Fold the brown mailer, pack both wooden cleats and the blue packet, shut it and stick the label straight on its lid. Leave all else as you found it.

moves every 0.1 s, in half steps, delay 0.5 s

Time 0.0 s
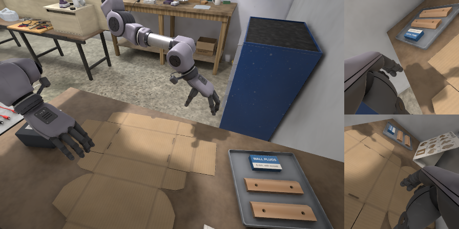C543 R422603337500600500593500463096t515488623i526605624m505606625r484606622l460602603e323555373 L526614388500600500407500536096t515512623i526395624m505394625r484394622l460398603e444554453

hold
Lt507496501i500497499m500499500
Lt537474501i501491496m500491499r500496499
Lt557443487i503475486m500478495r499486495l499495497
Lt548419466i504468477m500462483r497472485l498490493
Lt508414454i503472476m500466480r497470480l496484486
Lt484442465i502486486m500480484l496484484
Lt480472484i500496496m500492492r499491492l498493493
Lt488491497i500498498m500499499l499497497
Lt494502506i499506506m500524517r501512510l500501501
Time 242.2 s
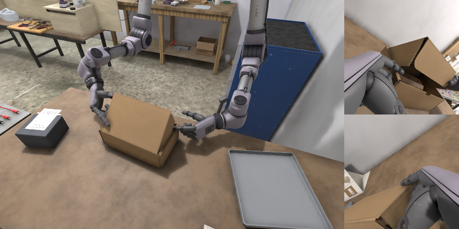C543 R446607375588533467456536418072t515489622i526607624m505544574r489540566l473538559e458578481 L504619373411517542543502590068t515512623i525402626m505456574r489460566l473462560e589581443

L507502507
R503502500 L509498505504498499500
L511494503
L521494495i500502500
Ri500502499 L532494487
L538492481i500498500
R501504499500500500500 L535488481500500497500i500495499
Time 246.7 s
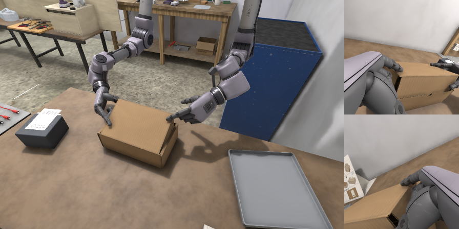C543 R447612377583538459453507412070t516490623i526607624m505544574r489540566l473538559e459580487 L502605373425557534542501591071t515512623i526396625m505456574r489460566l473462560e578583455

Li499507502
Ri500504498 Li499508502
Li499509502
Li499509502
Li499508502
Li499507502
Li499508502
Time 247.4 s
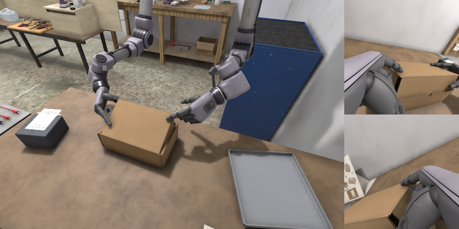C543 R447612377583538459453507412069t516491623i526607624m505544574r489540566l473538559e460580487 L502605373425557534542501591071t515512623i526397625m505456574r489460566l473462560e578583455

Ri500501500
Ri500499500
Ri500498501 Li500503500
hold
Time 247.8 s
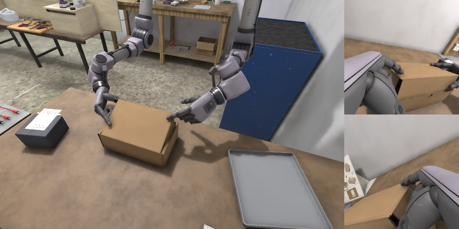C543 R447612377583538459454507412069t515491623i526607624m505544574r489540566l473538559e459580487 L502605373425557534542501591068t515512623i525402626m505456574r489460566l473462560e578583455

Li500502500
Li500502500
hold
hold
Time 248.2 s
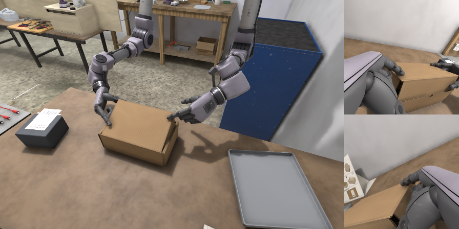C543 R447612377583538459454507412069t515491623i526606624m505544574r489540566l473538559e459580487 L502605373425557534542501591067t515512623i525405627m505456574r489460566l473462560e578583455

hold
Li500503501
hold
Ri500498500 Li499504501
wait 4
Li500503500
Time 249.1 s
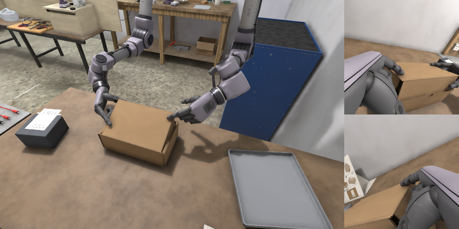C543 R447612377583538459453507412069t515491623i526605624m505544574r489540566l473538559e460580487 L502605374426557534542500591067t515512623i525404627m505456574r489460566l473462560e579583455

Rt501501500
Ri500498501 Li500502500
Ri500496501
Rt501502501i500494502 Li500503501
Ri500494502
Ri499493502 Li499504501
Rt500502500
Ri499493501
hold
Rt501502501
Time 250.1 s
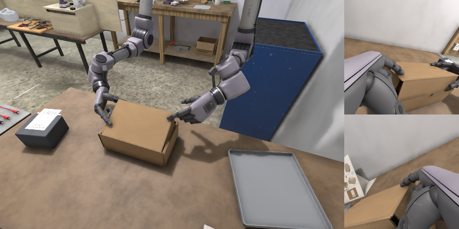C543 R446612377583538459453507412068t516491623i526603625m505544574r489540566l473538559e459580487 L502605374426557535542500591067t515512623i525404626m505456574r489460566l473462560e579583455

Ri499493502 Li500502500
Rt501502501i499493502
Rt501502500i499492502
hold
Ri499492501
Rt501502501
